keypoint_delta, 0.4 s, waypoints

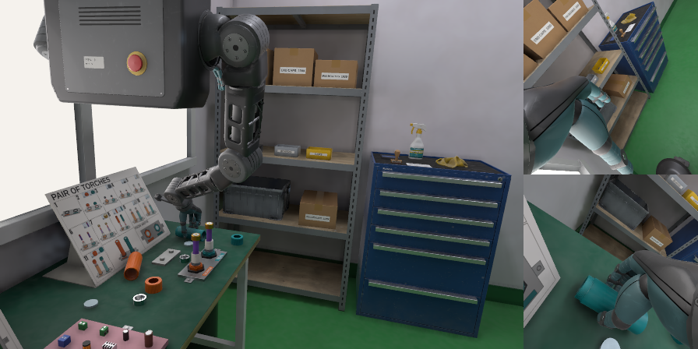R -262 537 1271, 0 100 0, 33 0 94, 36, tips 15 19 124, 24 71 126, 6 71 125, -10 41 58. L -217 -25 1529, -1 100 0, -77 0 -64, 96, tips 15 12 123, 21 -106 124, 4 -106 125, -13 -107 122. Base. Camera 563, 1 22 97, 100 -4 0

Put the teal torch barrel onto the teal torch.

R500475500505500514495500486t503528493i498486497m499487496r500501498 L500501500501500499499499501 B500500499
